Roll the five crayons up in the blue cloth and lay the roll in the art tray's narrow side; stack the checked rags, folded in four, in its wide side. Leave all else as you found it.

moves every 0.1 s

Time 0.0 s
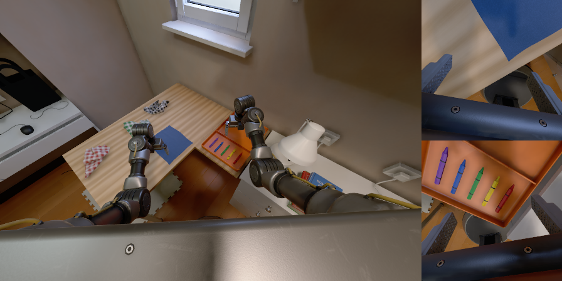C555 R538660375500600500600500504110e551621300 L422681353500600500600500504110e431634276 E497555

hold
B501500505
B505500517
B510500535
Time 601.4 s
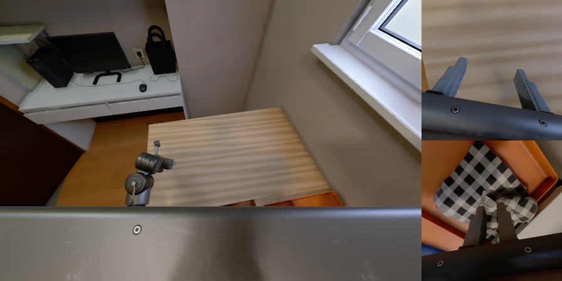C558 R647683242522597494590478463016e569641251 L442675328503591542598505482070e435642230 E500558

R498501505498486501496e495500496
R498502505498486501500e497500499
R499502506498486502500e501500504
R499502506498486502500e502500505
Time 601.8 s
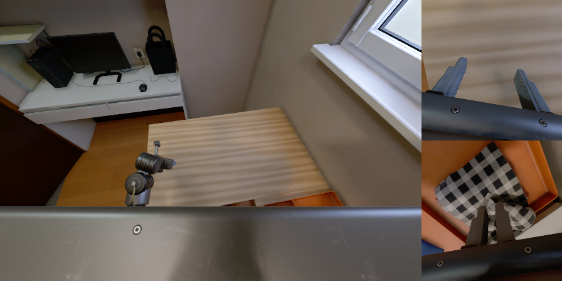C558 R646684244521598496596479480012e568641251 L442676328503591542598505482070e435642230 E500558

R499502506498486501497e500500503
R498502506498486501500e500500502
R498502505498486501500e500500502
R499502506498486502500e500500501
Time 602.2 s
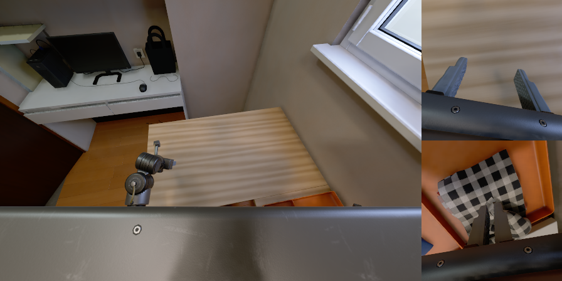C558 R646685246520598497598480503008e568641253 L442676328503591542598505482070e435642230 E500558

R499502506498487502500e499500499
R499502506498487502500
R498503505498487501503
R498503505498487501503
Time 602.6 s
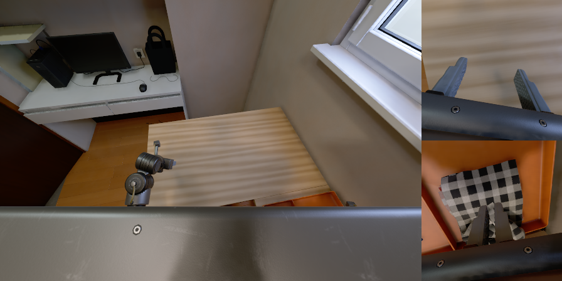C558 R645686249518598498597483519009e568641252 L442676328503591542598505482070e434642230 E500558

R498503505498487501503
R499503506499487502497
R499503506498487502500e501500501
R499503506498487502500e499501497
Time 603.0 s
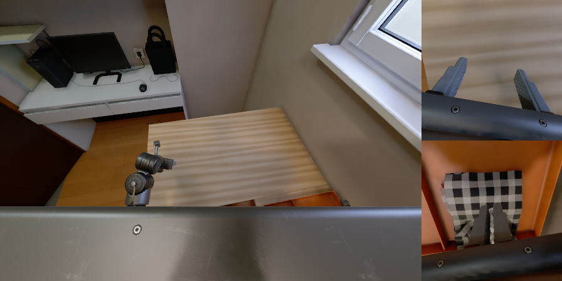C558 R645687251516599498592486537007e569641253 L442676328503591542598505482070e435642230 E500558

R499503505498486501500e498501494
R499503504499487501500e500500497
R499504504498487501500e502500499
R499504505498487502500e503500500
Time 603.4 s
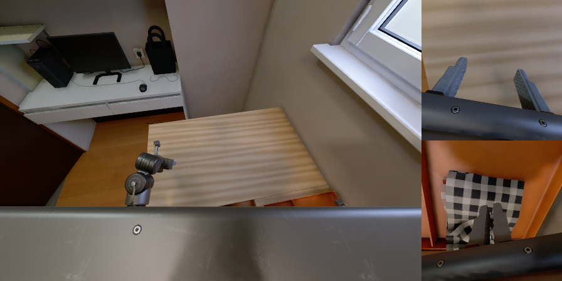C558 R644688253514599498582489556007e569641252 L442676328503591542598505482070e435642230 E500558

R499504505498487502497e501500499
R499503505499487502500e501500498
R499504504498487501500e502500498
R499503504498487501500e502500497
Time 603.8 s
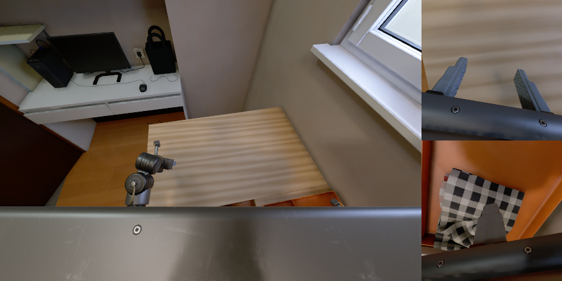C558 R644690255512599498572492569000e569641251 L442676328503591542598505482070e434642230 E500558

R499504503498487501500e500501495
R499504503498487502500e500500496
R499504503498487502500e502500498
R499503504499487502500
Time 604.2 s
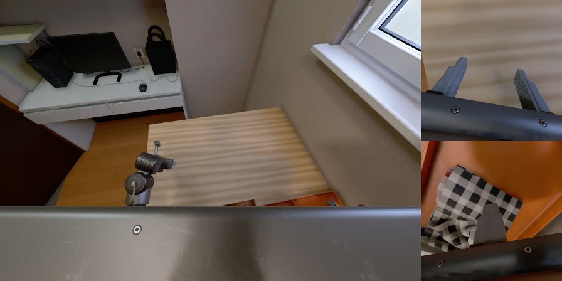C558 R644692256510599498556496583000e570642249 L442675328503591542598505482070e435642230 E500558

R499504503499487502500
R499504503499487502500e501500497
R499504503499486502500
R499504503499486502500
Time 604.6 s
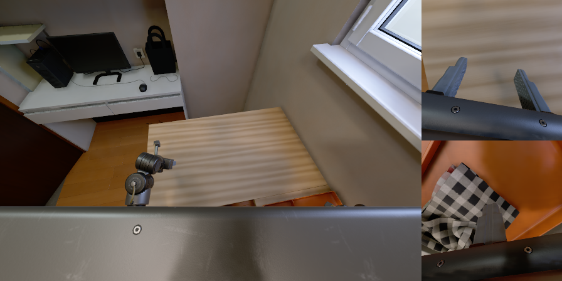C558 R643693257508600498539499592000e571642249 L442676328503591542598505482070e435642230 E500558

R500504503499486502500
R500504503499487502500
R500504503499487502500e502500497
R499505503499487502500
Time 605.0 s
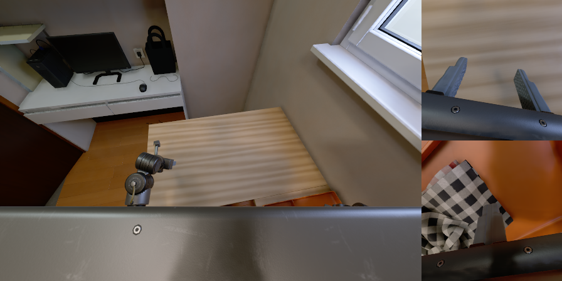C558 R643695259505600498521501598000e573641249 L442676328503591542598505482070e434642230 E500558

R499505502499487502500
R499505502499487502500
R500505501499487502500
R500506501499488502500e502500492
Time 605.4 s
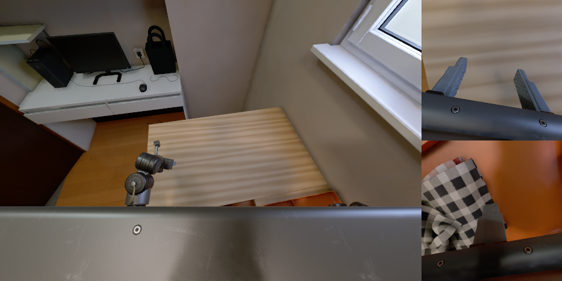C558 R643697259503600497503503600000e574641248 L442676328503591542598505482070e435642230 E500558

R500507501500489501500e502501490
R500508501500490501500e504501488
R500509501500492501500e507500487
R500511501500493501500e508500483
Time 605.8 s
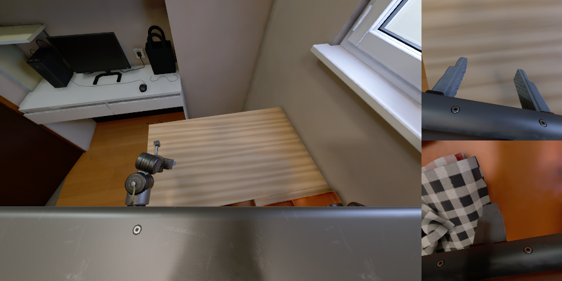C558 R643701260502600497490503599000e576642243 L442676328503591542598505482070e435642230 E500558

R499513501500493501500e508500481
R500511500500494501500
R500507500500495500500
R500503500500497500500
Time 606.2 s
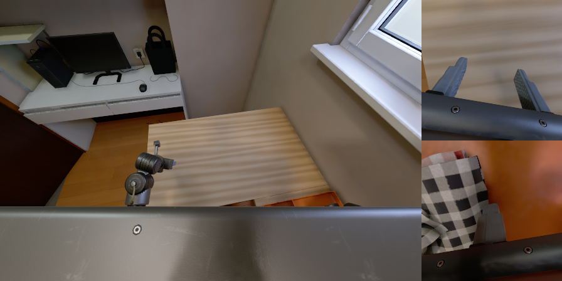C558 R643705260501600496482504598000e579641236 L442676328503591542598505482070e434642230 E500558

hold
hold
R500502500
R500503500
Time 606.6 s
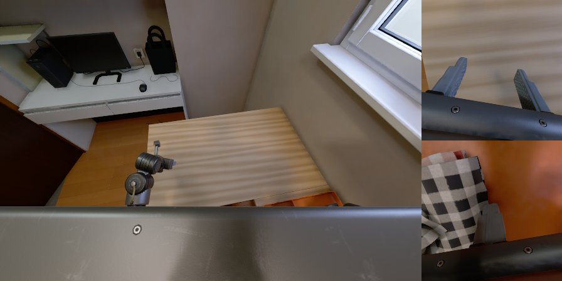C558 R643705260501600496481504598000e579641235 L442676328503591542598505482070e435642230 E500558

R500504499
R500504499
R500504499
R500503500
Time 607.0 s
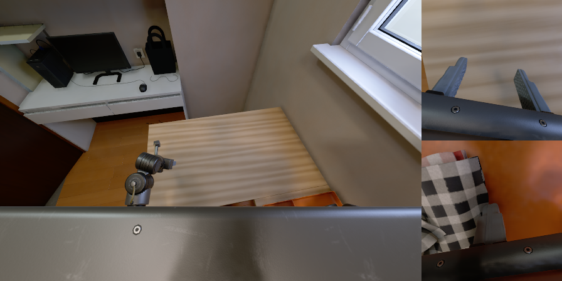C558 R643707260501600496481504598000e580641233 L442676328503591542598505482070e435642230 E500558

R500503500
R500502500
R500502500
hold
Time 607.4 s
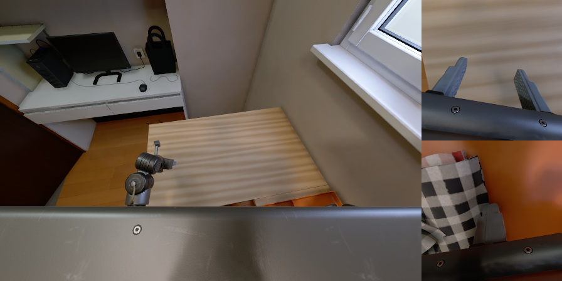C558 R643708260501600496481504598000e581641232 L442676328503591542598505482070e435642230 E500558

R500502500
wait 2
R500502501
R499502502
R499502504
R499502506
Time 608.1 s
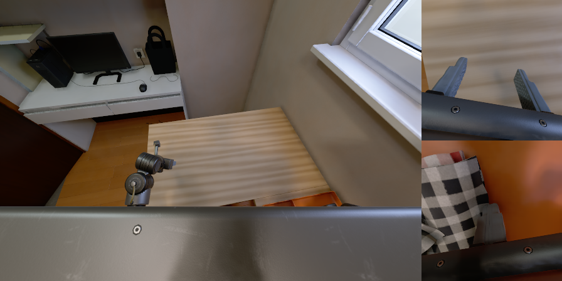C558 R643708261501600496481504598000e581641232 L442676328503591542598505482070e435642230 E500558

R499501506
R499501506
R499501505
R499500504
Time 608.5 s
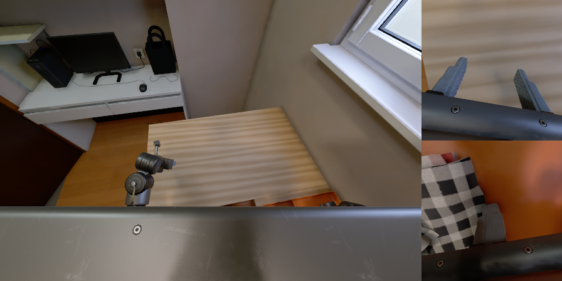C558 R642708262501600496481504598000e581641232 L442676328503591542598505482070e434642230 E500558

R499500502
hold
hold
hold
R500498500
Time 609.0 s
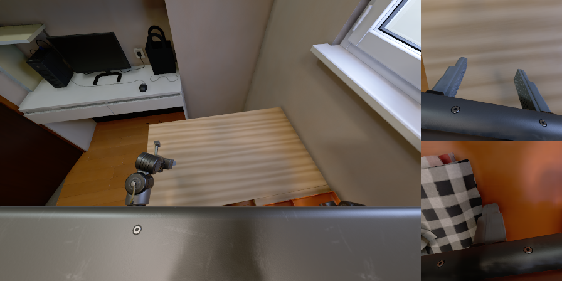C558 R642708263501600496481504598000e581641232 L442676328503591542598505482070e434642230 E500558

R500496500
R500495500
R500496498
R501497497
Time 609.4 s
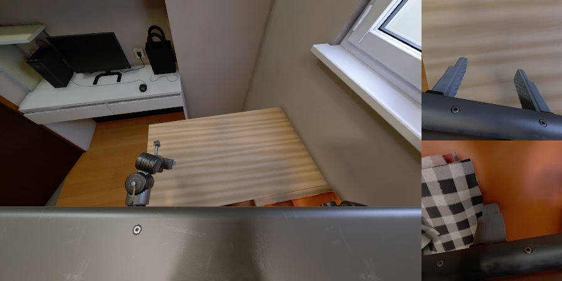C558 R642706262501600497481504598000e580641234 L442676328503591542598505482070e435642230 E500558

R501499495
R501500494
R501500494
R501500496
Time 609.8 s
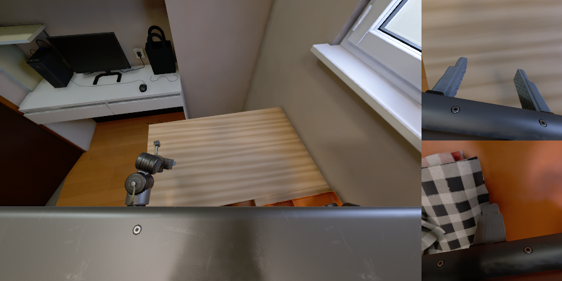C558 R643706260501600497481504598000e580641234 L442676328503591542598505482070e434642230 E500558

R500501499
R500503500
R500504500
R500504500
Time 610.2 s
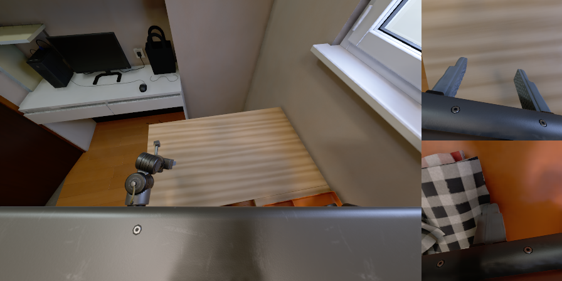C558 R643707260501600496481504598000e581641233 L442676328503591542598505482070e435642230 E500558

R500503499501500500500
R500503500
hold
R500503500
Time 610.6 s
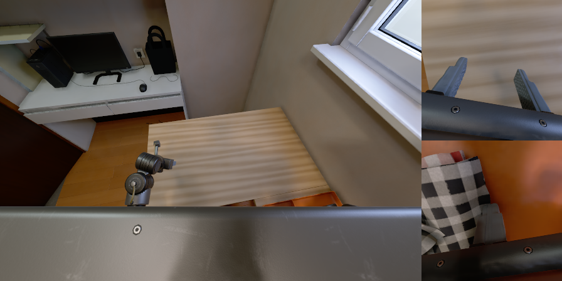C558 R643708260501600497481503598000e581641232 L443676328503591542598505482070e435642230 E500558

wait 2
R499503501
R499503502
R499503504
R499503506
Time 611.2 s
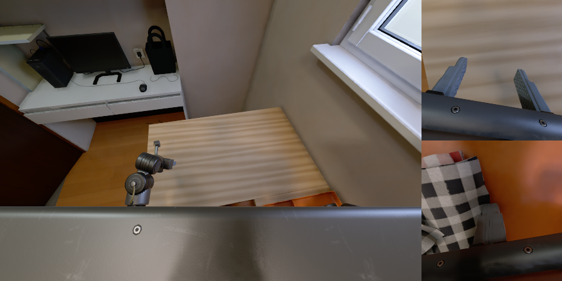C558 R643708261501600497481503598000e581641232 L442676328503591542598505482070e435642230 E500558

R498503508
R498503508
R498502508
R498502507
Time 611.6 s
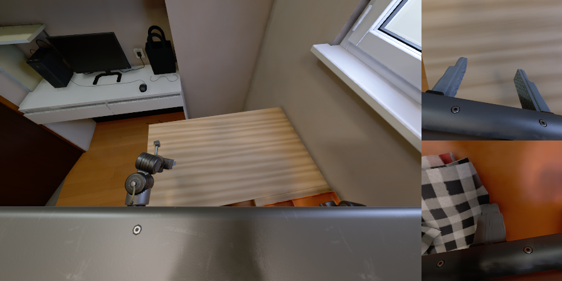C558 R642708263501600497481503598000e582641232 L442676328503591542598505482070e435642230 E500558

R498502506
hold
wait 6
R499501500
R500501498
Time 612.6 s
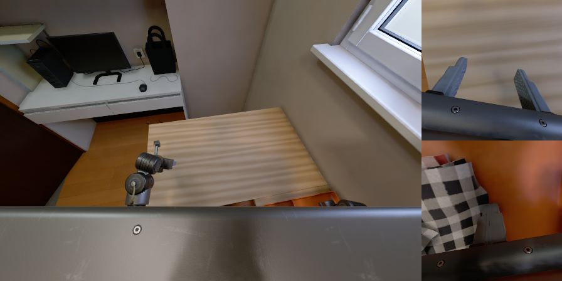C558 R642708265501600497481503598000e582641233 L442676328503591542598505482070e435642230 E500558

R500501496
R500501495501500501500
R500501495
R501501495
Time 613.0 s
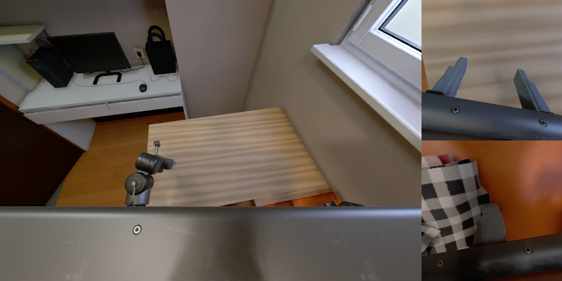C558 R642708263501600498481502598000e581641233 L442676328503591542598505482070e435642230 E500558

R501501495
R501501495
R500501495
R500501494
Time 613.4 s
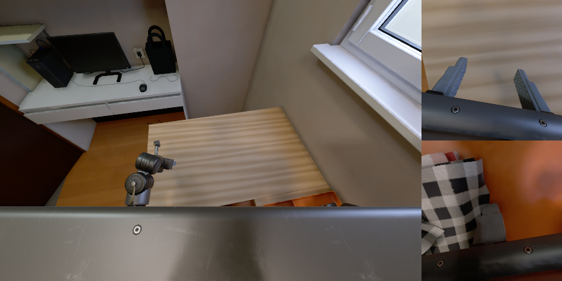C558 R643708261501600498481502598000e581641232 L442676328503591542598505482070e435642230 E500558

R500501494
R501501495
R501501496
R500501496
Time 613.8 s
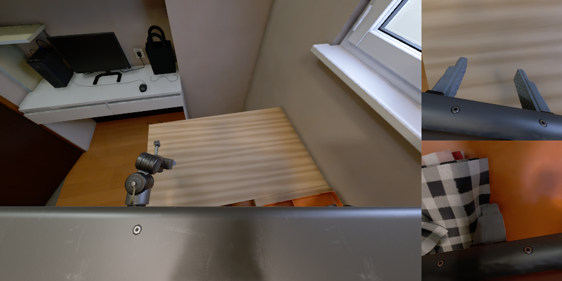C558 R643708260501600498481502598000e581641232 L442676328503591542598505482070e435642230 E500558

R500500497
R500498498
R500496499
R500494500499500499500
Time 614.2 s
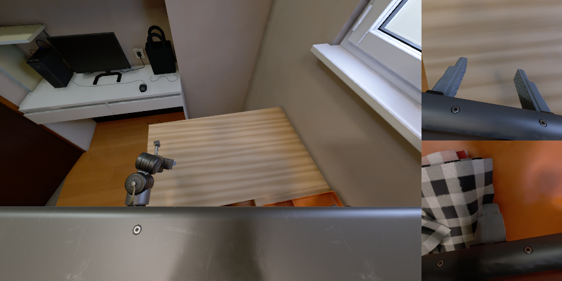C558 R643707259500600498481502598000e581641233 L442676328503591542598505482070e434642230 E500558

R500493501
R499493504499500500500
R498494508
R498495509499500500500
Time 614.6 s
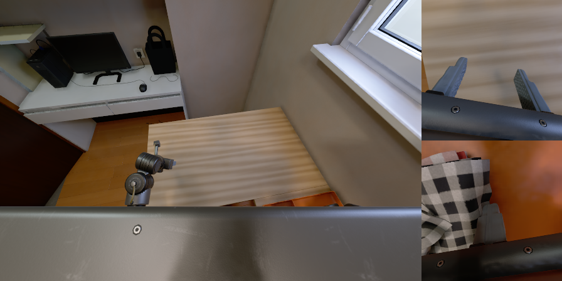C558 R643705260501600497481503598000e580641237 L442676328503591542598505482070e435642230 E500558

R498496509
R499497506
hold
R500500500
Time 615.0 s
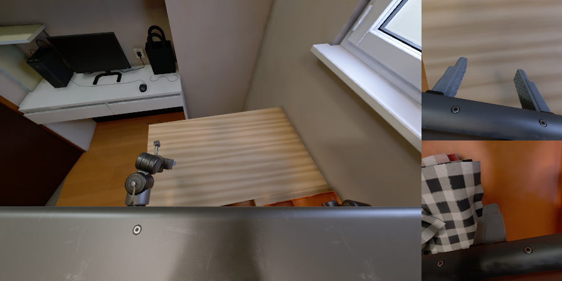C558 R642703263501600497481504598000e579641239 L442676328503591542598505482070e434642230 E500558

hold
hold
R496498500
R491496499
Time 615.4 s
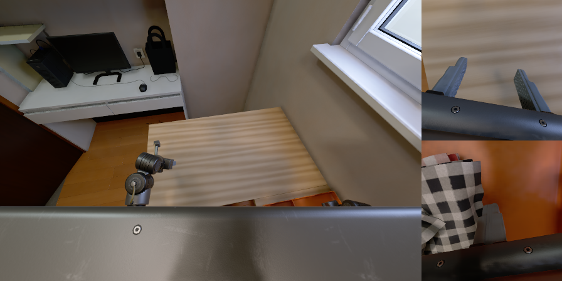C558 R642703263501600496481504598000e579641239 L442676328503591542598505482070e434642230 E500558

R486494497e478502511
R485494496e475502509
R484498495
R487501493
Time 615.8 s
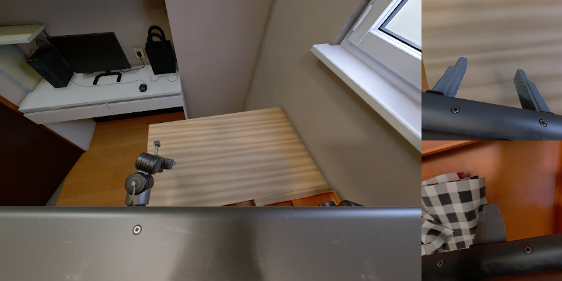C558 R636701262501600497481503598000e570642243 L442676328503591542598505482070e435642230 E500558

R491503491
R494504492501500500500
R497505495
R498506497
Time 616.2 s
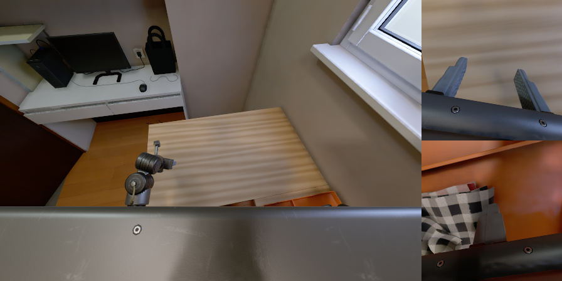C558 R633703259501600497481503598000e567642240 L442676328503591542598505482070e434642230 E500558

R500507499
R500507499
R500507499
R500507499
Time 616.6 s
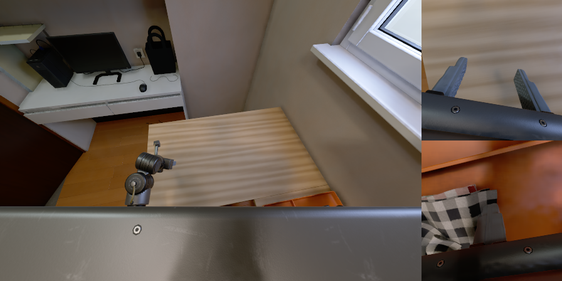C558 R633705258501600497481503598000e568642235 L442676328503591542598505482070e435642230 E500558

R500506499
R500505499
R500504500501500500500
R500504500
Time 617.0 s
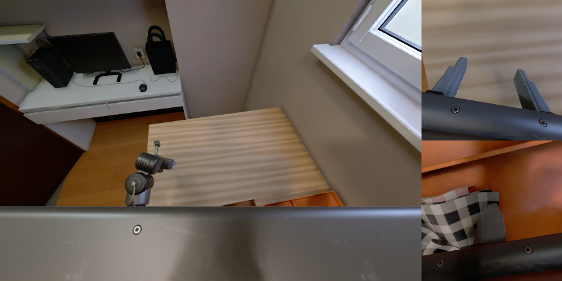C558 R633707258501600498481503598000e570642232 L442676328503591542598505482070e435642230 E500558

hold
hold
R500504501
R499504502
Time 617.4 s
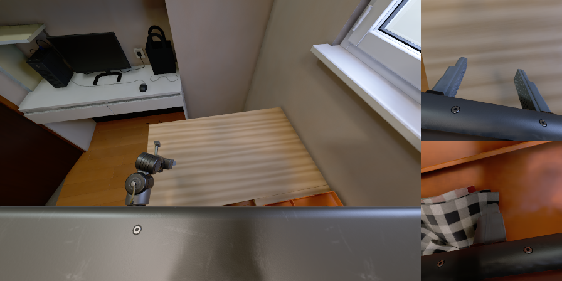C558 R633708258501600498481502598000e570642232 L443676328503591542598505482070e435642230 E500558

R499504504
R499503505
R499503507
R498503508
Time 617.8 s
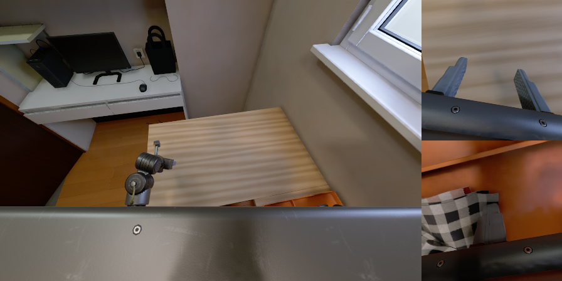C558 R633708260501600498481503598000e570642232 L442676328503591542598505482070e435642230 E500558

R498503508
R498503508
R499503507
R499503505
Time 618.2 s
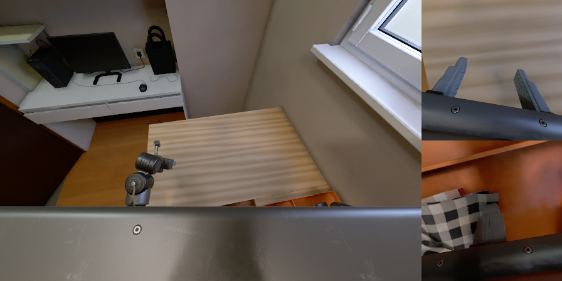C558 R633708262501600497481503598000e571642232 L442676328503591542598505482070e435642230 E500558

hold
hold
R499502503
R499502504
R499503505
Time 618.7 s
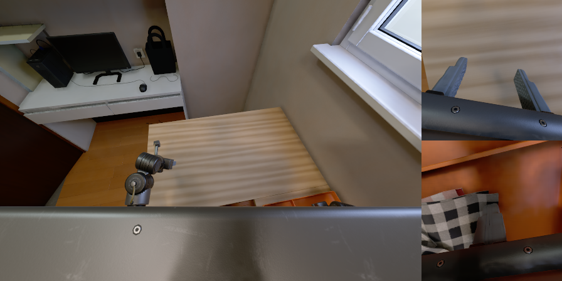C558 R633708263501600498481503598000e571642232 L442676328503591542598505482070e435642230 E500558

R498503506
R497502508
R497502509
R498503510
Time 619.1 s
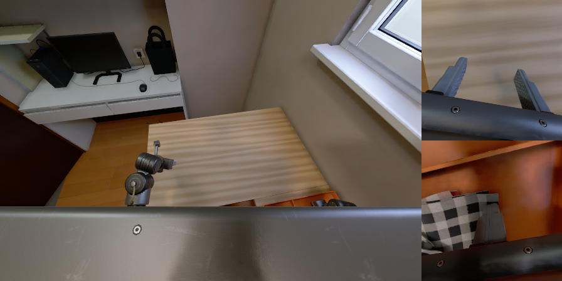C558 R632708265501600498481503598000e571642233 L442676328503591542598505482070e435642230 E500558

R498502510
R497502510
R497502511
R497502511
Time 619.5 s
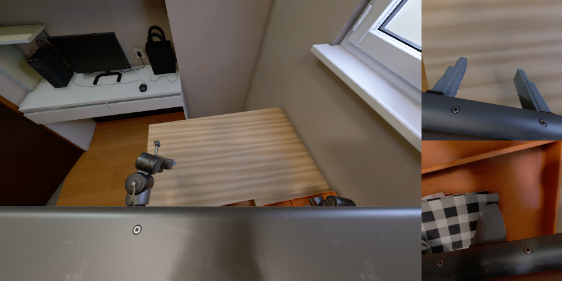C558 R631708269501600498481503598000e571642233 L442676328503591542598505482070e435642230 E500558

R498502511
R498502510
R498502509
R498502508
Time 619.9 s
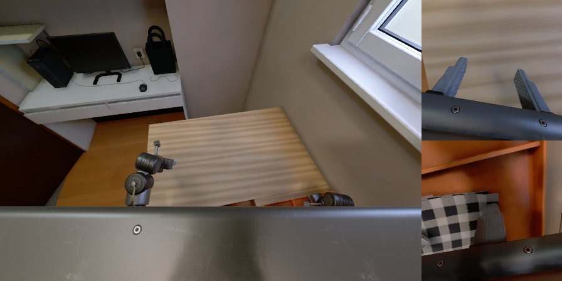C558 R630708273501600498481503598000e572642234 L442676328503591542598505482070e435642230 E500558

R498502507
R498502506
hold
R499500502
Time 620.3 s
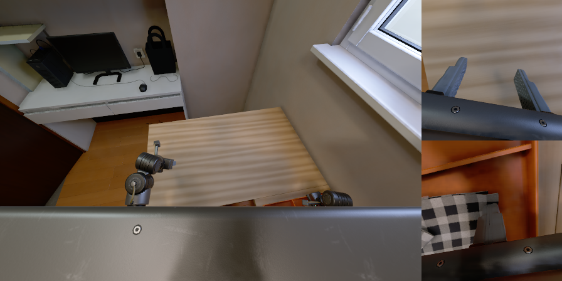C558 R630708274501600498481503598000e572642234 L442676328503591542598505482070e435642230 E500558

R499497501
R500494501
R501491501
R504489501
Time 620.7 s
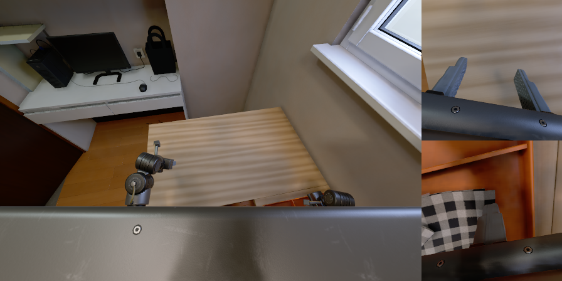C558 R630706274501600498481502598000e570642237 L442676328503591542598505482070e434642230 E500558

R508488502500501500500
R513488504499502499500
R516488506499502499500
R515490505499502499500
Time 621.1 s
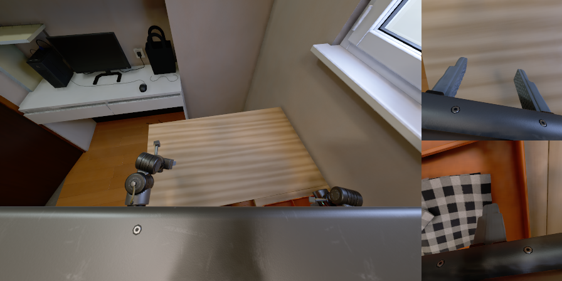C558 R635700276502600498484503599000e571642244 L442676328503591542598505482070e435642230 E500558

R512492504
R506496501
hold
R500500500
hold
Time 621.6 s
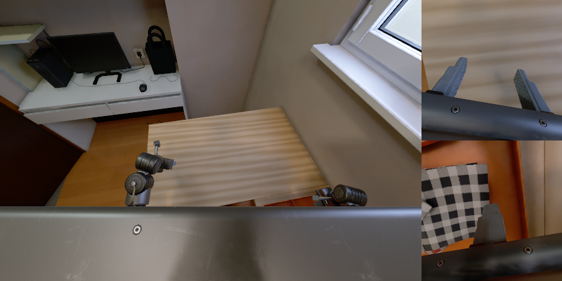C558 R638699277502600497484503599000e574642246 L442676328503591542598505482070e435642230 E500558

hold
R502501497501503500512
R504503493501507500524
R505505488501509501500
R507507485501510501536
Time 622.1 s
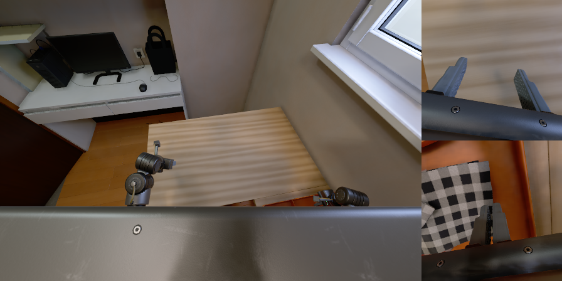C558 R639700275502600498490502600005e574642245 L442676328503591542598505482070e435642230 E500558

R507508485502510501500
R506508487501509501500
R503507490
R501507494501502500500
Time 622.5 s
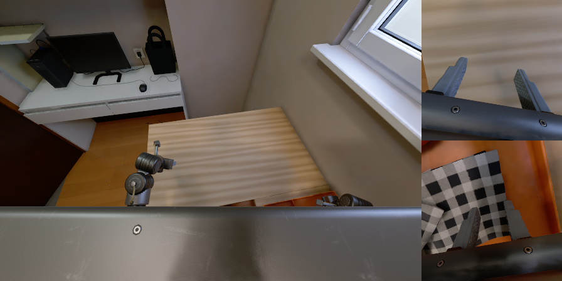C558 R641703269500600499503501600036e576642242 L442676328503591542598505482070e434642230 E500558

R499507496
R499506497
R500506498
R500506500
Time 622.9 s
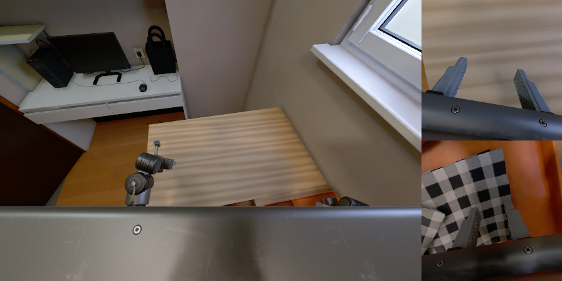C558 R641706267500600500504500600036e576642239 L442676328503591542598505482070e435642230 E500558

R500505500
R500504500
R500504500
R500504500
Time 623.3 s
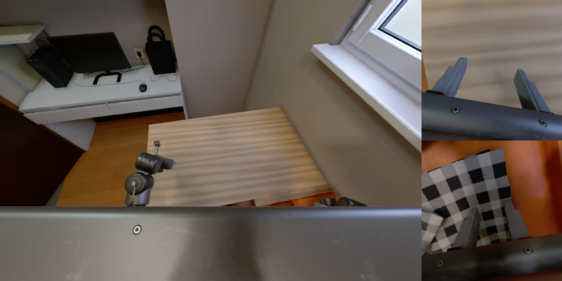C558 R641708268500600500504500600036e577641237 L442676328503591542598505482070e435642230 E500558

R500503500
R500504500
hold
hold
hold
